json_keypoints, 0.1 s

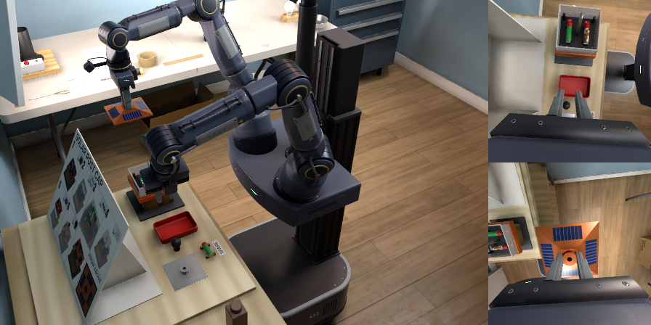R 477 -229 222, 0 0 -100, 0 -100 0, 26. L 507 173 165, 0 -32 -95, -100 0 0, 22. Base. Camera 731 1054 978, -36 -69 -62, -88 47 -1
{"right": {"points": [476.6, -228.7, 341.8, 476.6, -206.0, 221.7, 476.6, -251.5, 221.8]}, "left": {"points": [507.0, 212.1, 278.3, 486.4, 173.3, 164.7, 527.9, 173.3, 164.7]}, "base": [0.0, 0.0, 0.000]}

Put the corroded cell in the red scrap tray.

{"right": {"points": [476.5, -228.4, 342.2, 476.6, -208.7, 222.2, 476.6, -248.4, 222.2]}, "left": {"points": [501.3, 169.7, 273.9, 483.5, 119.2, 165.0, 520.0, 119.2, 165.1]}}
